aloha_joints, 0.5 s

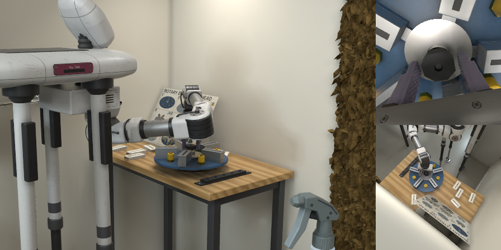R joints 67 96 -76 120 -78 98 -148, 648 -47 94, 1 0 -100, 38 -93 0, 52. Torso joints 589. Base. Camera -824 -1472 595, 70 69 -20, 70 -71 1
[1.168, 1.680, -1.334, 2.086, -1.361, 1.715, -2.582, 0.47, 0.589, 0.000, 0.000, 0.000]

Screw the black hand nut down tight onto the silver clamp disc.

[1.169, 1.682, -1.336, 2.086, -1.360, 1.713, -2.556, 0.27, 0.589, 0.000, 0.000, 0.000]
